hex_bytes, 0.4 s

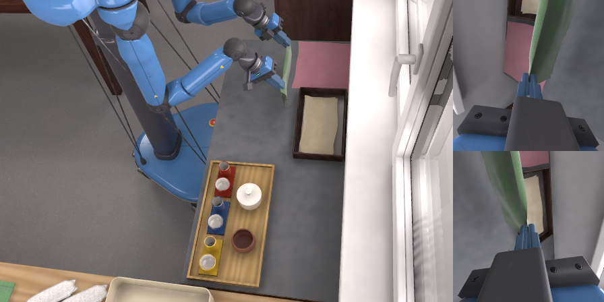R -1 1306 1066, 61 79 -9, 78 -62 -13, 2. L 32 1306 1263, 61 79 -10, -78 62 12, 2. Base. Camera 1479, -12 84 52, 99 14 0

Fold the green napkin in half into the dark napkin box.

50199D92D79E7FC810F68AF76629338538007F1F49800800800
